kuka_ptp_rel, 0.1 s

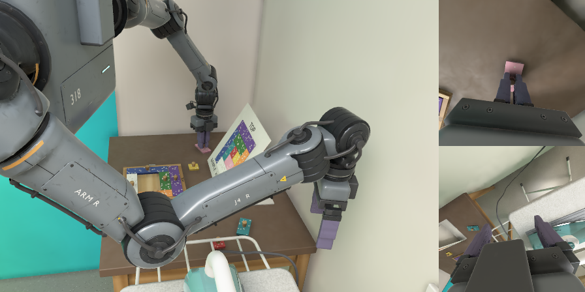R joints 29 -14 -24 84 0 -115 27, 526 4 274, 0 0 -100, 0 -100 0, 94. L joints 26 76 -88 54 -30 19 26, 201 727 23, 0 -1 -100, 79 61 -1, 12. Torso joints 783. Base. Camera 354 -618 782, -6 87 -49, 99 10 6

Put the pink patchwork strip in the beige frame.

R: PTP_REL {A1 0.01, A2 -0.07, A3 -0.03, A4 -0.08, A5 0.02, A6 0.07, A7 0.03}
L: PTP_REL {A1 0.51, A2 2.24, A3 0.46, A4 2.76, A5 -0.91, A6 -0.69, A7 -0.04}
L: GRIP(0.3)
